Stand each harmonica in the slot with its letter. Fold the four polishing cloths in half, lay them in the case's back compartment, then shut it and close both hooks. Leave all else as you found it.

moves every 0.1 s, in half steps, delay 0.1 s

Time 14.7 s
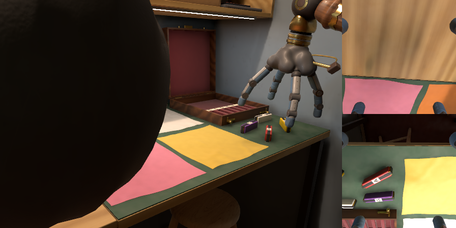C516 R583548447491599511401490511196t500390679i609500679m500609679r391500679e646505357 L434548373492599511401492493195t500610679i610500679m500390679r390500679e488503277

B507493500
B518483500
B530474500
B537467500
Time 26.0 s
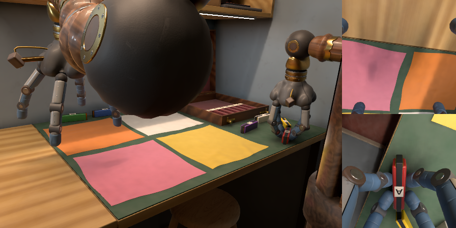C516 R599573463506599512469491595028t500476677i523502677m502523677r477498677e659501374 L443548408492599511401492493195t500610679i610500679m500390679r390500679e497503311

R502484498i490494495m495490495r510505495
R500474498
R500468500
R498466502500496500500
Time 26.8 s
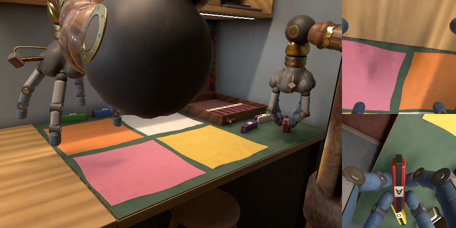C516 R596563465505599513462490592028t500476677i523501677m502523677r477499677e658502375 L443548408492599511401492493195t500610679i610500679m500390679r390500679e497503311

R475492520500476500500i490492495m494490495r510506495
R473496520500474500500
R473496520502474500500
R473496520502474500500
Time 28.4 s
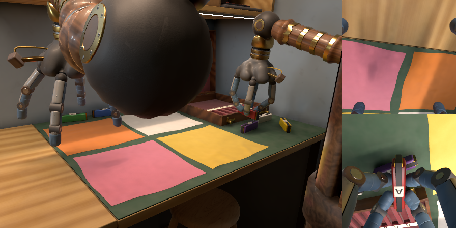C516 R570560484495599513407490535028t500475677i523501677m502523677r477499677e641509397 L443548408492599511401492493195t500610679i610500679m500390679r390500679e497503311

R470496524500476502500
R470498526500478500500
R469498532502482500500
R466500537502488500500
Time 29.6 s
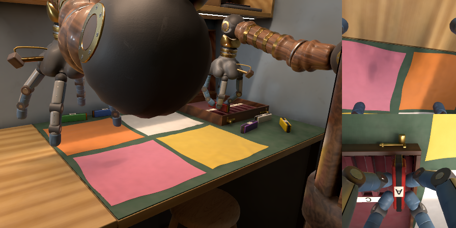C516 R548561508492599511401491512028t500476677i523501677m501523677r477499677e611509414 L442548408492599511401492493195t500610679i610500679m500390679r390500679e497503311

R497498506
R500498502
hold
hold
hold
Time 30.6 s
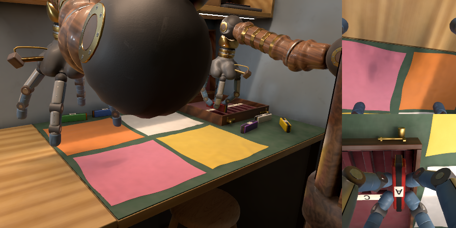C516 R547562510490599510401489512028t500476677i523501677m501523677r477499677e609509416 L442548408492599511401492493195t500610679i610500679m500390679r390500679e497503311

R501508504497500506500
R502508502497500506500
R504510501
R502510500498500502500
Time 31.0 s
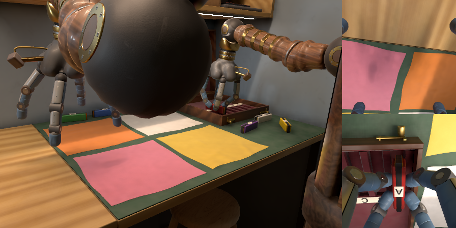C516 R547564511487599507402486512028t500476677i523501677m501523677r477499677e608509417 L442548408492599511401492493195t500610679i610500679m500390679r390500679e497503311

R502510500
R502508500
R502508498
R502510498
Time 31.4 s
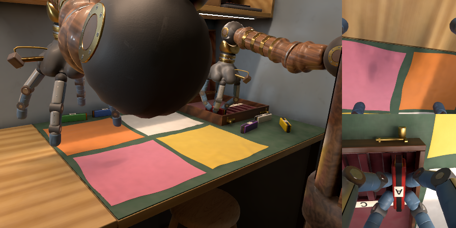C516 R547567511487599506402486512028t500476677i523501677m501523677r477499677e608509417 L442548408492599511401492493195t500610679i610500679m500390679r390500679e497503311

R502508498
R502506498
R502504498
R502504498t501509496i492492496m491490495r511509494
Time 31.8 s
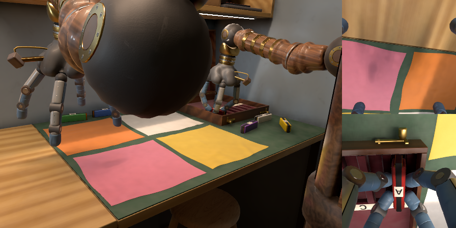C516 R547568511487599506402486512028t500475677i523501676m501523677r477499677e608509417 L443548408492599511401492493195t500610679i610500679m500390679r390500679e497503311

hold
R502498498
hold
hold
hold
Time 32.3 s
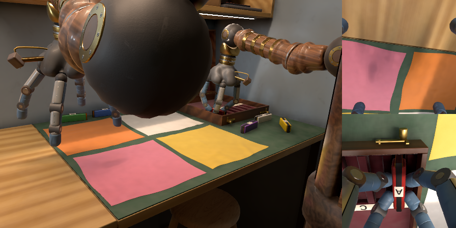C516 R547568511487599506402486512028t500476677i523501677m501523677r477499677e608509417 L442548408492599511401492493195t500610679i610500679m500390679r390500679e497503311

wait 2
R500500500t501507496i493496497m496492496r509504495
Rt500503499i497497499m497497499r503503499
Rt500499500i501500500m500501500r499500500
Rt500499500i501500500
Rt500498500i502500500m499502500r498501500
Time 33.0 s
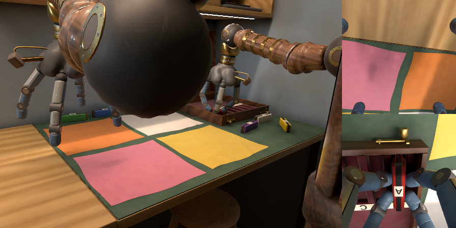C516 R547568511487599506402486512030t500474678i524501677m502524677r476498677e608509417 L443548408492599511401492493195t500610679i610500679m500390679r390500679e497503311

Ri502500500m499502500
Ri503500500m499502500
Rt500500499
Rr500501499
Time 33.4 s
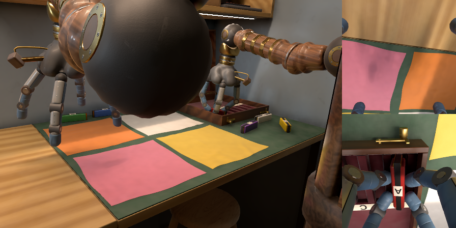C516 R547568511487599506402486512034t500472678i524501676m501526677r474498678e608509417 L443548408492599511401492493195t500610679i610500679m500390679r390500679e497503311

Ri504500501
R502496498i504500502
R502492498r500501500
R502490498i504500502
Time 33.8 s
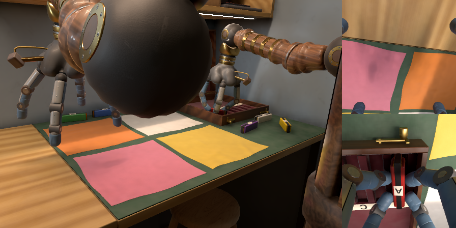C516 R547568511487599506402486512035t500472677i526501676m501526677r474499677e608509417 L443548408492599511401492493195t500610679i610500679m500390679r390500679e497503311

R502484498
R502478498t500498500i502500500m500502500r498500500
R504476499t500497501m500504501r496500501
R505478497t500496501i502500501m499505501r495500501
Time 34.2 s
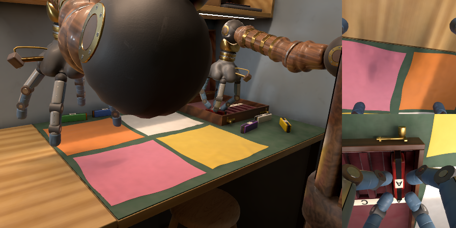C516 R547564511487599506402486512036t500471677i529501677m501527677r473499677e608509417 L442548408492599511401492493195t500610679i610500679m500390679r390500679e497503311

R505486497t500497501i503500501m499504501r496500501
Rm499503501
hold
Rr499501501
R502498498m500501500
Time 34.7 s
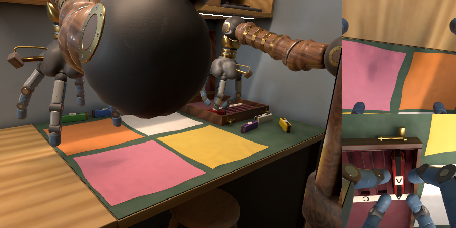C516 R547562511487599506402486512045t500468678i532501678m500532679r468500679e608509417 L442548408492599511401492493195t500610679i610500679m500390679r390500679e497503311

hold
R505498495t500501500i499499500m500498500r502500500
R507498491502500498500i498499500m500497499r503500499
R510498487t500504498i493500497m500492497r508500497
R510496485502500498500t500503500i497500500m500496500r504500500
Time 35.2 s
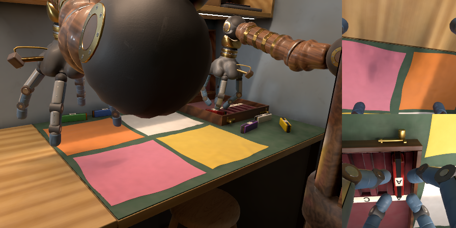C516 R548562509488599507402487512042t500469678i531500678m500530678r470500678e609509416 L442548408492599511401492493195t500610679i610500679m500390679r390500679e497503311

R510496485502500498500t500501500i499500500m500499500r501500500
R511498483502500498500t500503499i496500498m500496498r504500498
R513498482502500498500t500502501i499500501m500498501r502500501
R513496484502500498500t500502501i499500501
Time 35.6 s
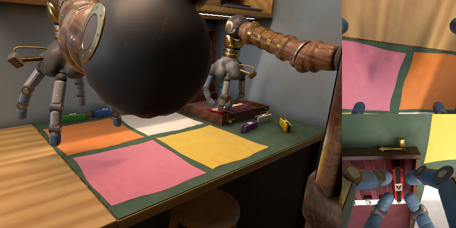C516 R550561506489599509401488512034t500472677i526500677m500525677r474500677e613510413 L442548408492599511401492493195t500610679i610500679m500390679r390500679e497503311

R513496484502500498500t500504501i498500502m500498502r501500502
R513496484502500498500m500496500r504500500
R513498484500500498500t500506500i494500500m500495500r505500500
R515498482500500498500i495500500m500495500r505500500
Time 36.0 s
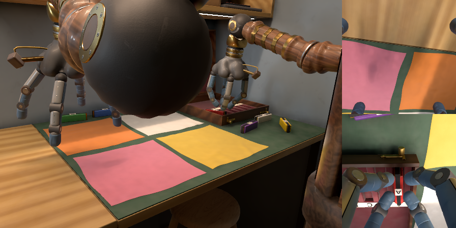C516 R553561503490599511401489512027t500477679i525500679m500523679r477500679e617510411 L443548408492599511401492493195t500610679i610500679m500390679r390500679e497503311

R515500480502500498500t500504500i494500500m500495500r505500500
R517502478t500505500i495500500m500495500r506500500
R520504477i495500500m500495500r506500500
R517506478t500505500i495500500m500494500r506500500
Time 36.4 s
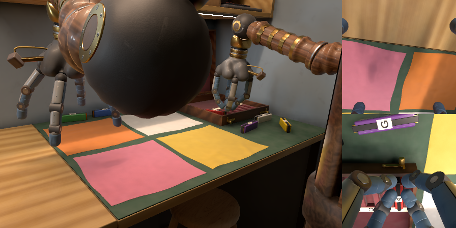C516 R556561498492599512401490512015t500483679i518500679m500517679r483500679e622510408 L442548408492599511401492493195t500610679i610500679m500390679r390500679e497503311

R515508482t500505500i495500500m500494500r506500500
R510510489t500505500i494500499m500494499r506500499
R505512495t500505500i494500499m500494499r507500499
R505510497t500505500i494500500m500493499
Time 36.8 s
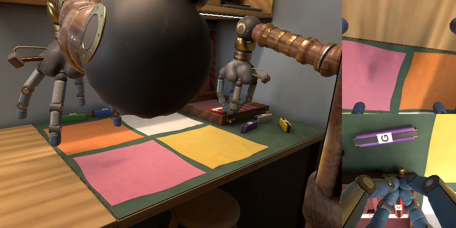C516 R558563495491599512401490512005t500488679i513500679m500512680r488500680e626510405 L443548408492599511401492493195t500610679i610500679m500390679r390500679e497503311

R502504498t500506500i494500500
R502500500t500504498i495500498m500494497r506500497
Rt500507496i491500495m500490495r511500495
Rt500507496
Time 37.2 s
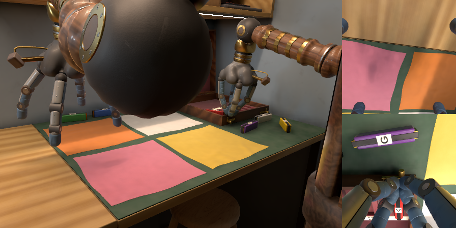C516 R559564495491599511401490512003t500489681i512500681m500511681r488500681e627510405 L443548408492599511401492493195t500610679i610500679m500390679r390500679e497503311

Ri491500495m500490495
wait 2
R500498500r509500495
R499498504i492499496m501491495
R497498506
R497498506t500506497
